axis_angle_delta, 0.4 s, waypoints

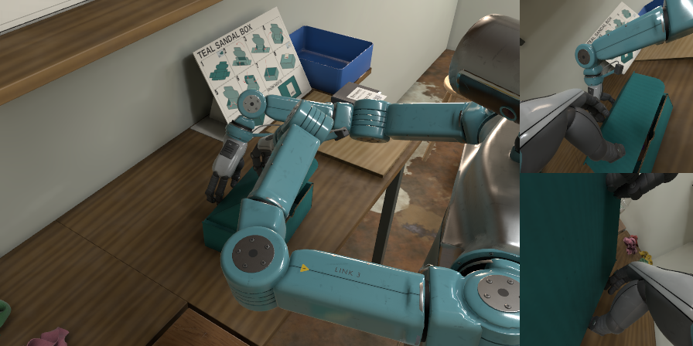R 620 -108 70, 14 -1 -99, 10 100 0, 56, tips 15 11 124, 21 82 126, 4 82 125. L 473 -63 194, 1 0 -100, -87 49 -1, 56, tips 15 -11 124, 21 -82 125, 4 -82 125. Base. Camera 163 682 853, 33 -71 -62, -91 -42 -1

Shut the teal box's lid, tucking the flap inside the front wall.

right position: 0.0 0.0 0.0; thumb: 0.0 0.0 0.0; middle: 0.0 0.0 0.0
left position: -0.6 -0.2 -1.9; rotation: -0.50 -0.87 -0.05 17.3; gripper: 5.6; thumb: 0.0 0.0 0.0; index: 0.1 0.0 0.0; middle: 0.0 0.0 0.0
base: 0.0 0.0 0.0
